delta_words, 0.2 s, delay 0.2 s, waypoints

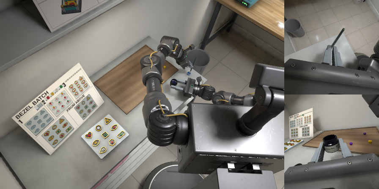R 243 1179 796, -96 0 30, 30 0 96, 42. L 357 1166 927, 63 77 9, 14 0 -99, 5. Base. Camera 1267, 4 86 52, 100 -4 0

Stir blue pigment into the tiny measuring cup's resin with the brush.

R left 2 tipright 1 close 9 L right 1 away 4 tipaway 0 close 5 B500500500
